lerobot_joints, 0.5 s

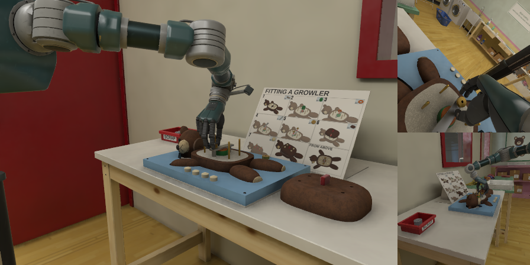R joints 79 53 -99 74 101 -107 -159, 461 -351 73, -1 0 -100, -100 -2 1, 35, tips 15 21 125, 24 71 126, 6 72 125, -10 40 66, -22 39 59. Torso joints 751. Base. Camera -390 -808 308, 84 51 -20, 51 -86 -2
{"j1.pos": 78.9, "j2.pos": 52.9, "j3.pos": -98.7, "j4.pos": 74.2, "j5.pos": 101.0, "j6.pos": -106.8, "j7.pos": -159.4, "grip.pos": 37, "thumb_x.pos": 15.1, "thumb_y.pos": 21.4, "thumb_z.pos": 124.9, "index_x.pos": 24.0, "index_y.pos": 71.3, "index_z.pos": 125.6, "middle_x.pos": 6.3, "middle_y.pos": 71.9, "middle_z.pos": 125.5, "ring_x.pos": -9.6, "ring_y.pos": 40.5, "ring_z.pos": 66.0, "little_x.pos": -21.5, "little_y.pos": 39.1, "little_z.pos": 59.0, "t1.pos": 750.9, "forward.pos": 0.0, "left.pos": 0.0, "turn_left.pos": 0.0}

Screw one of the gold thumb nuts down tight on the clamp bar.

{"j1.pos": 78.9, "j2.pos": 52.9, "j3.pos": -98.7, "j4.pos": 74.4, "j5.pos": 100.9, "j6.pos": -106.7, "j7.pos": -159.1, "grip.pos": 15, "thumb_x.pos": 15.2, "thumb_y.pos": 33.1, "thumb_z.pos": 124.9, "index_x.pos": 24.1, "index_y.pos": 60.2, "index_z.pos": 125.7, "middle_x.pos": 6.3, "middle_y.pos": 61.5, "middle_z.pos": 125.5, "ring_x.pos": -9.6, "ring_y.pos": 40.5, "ring_z.pos": 66.1, "little_x.pos": -21.4, "little_y.pos": 39.1, "little_z.pos": 59.1, "t1.pos": 750.9, "forward.pos": 0.2, "left.pos": -0.1, "turn_left.pos": 0.0}
